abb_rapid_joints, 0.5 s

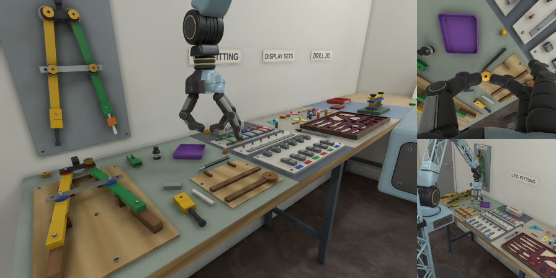R joints -32 30 -24 119 21 35 135, 607 120 110, 0 0 -100, -78 -62 0, 14, tips 0 -21 158, 30 96 176, 0 17 160, -30 95 176. Torso joints 489. Camera 140 532 297, 71 -63 -33, -67 -74 -4
MoveAbsJ [-32.2,30.0,-24.0,118.9,20.5,35.2,135.5], vmax, fine, tool0;
g_MoveTo 14.2;
Set_thumb [0.0,-21.0,158.4];
Set_index [30.3,96.2,175.6];
Set_middle [0.0,16.5,160.5];
Set_ring [-30.3,95.0,176.5];
Set_torso [489.0];

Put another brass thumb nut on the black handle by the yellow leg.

MoveAbsJ [-39.0,38.5,-21.8,101.8,19.9,43.2,141.6], vmax, fine, tool0;
g_MoveTo 0.0;
Set_thumb [0.0,-16.1,155.8];
Set_index [30.3,95.2,176.1];
Set_middle [0.0,8.9,156.7];
Set_ring [-30.3,94.6,176.7];
